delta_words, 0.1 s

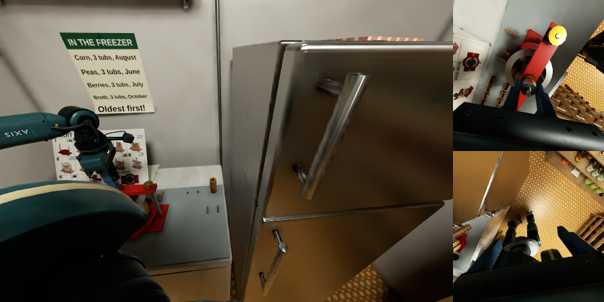R 288 71 22, -1 100 0, 77 1 -64, 110. L -367 352 356, 0 100 0, 35 0 -94, 29. Base. Head 34 34. Camera 586, 0 55 83, 100 0 0

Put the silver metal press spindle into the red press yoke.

R right 0 L down 5 near 1 tipaway 0 close 29 B500500500 E499500
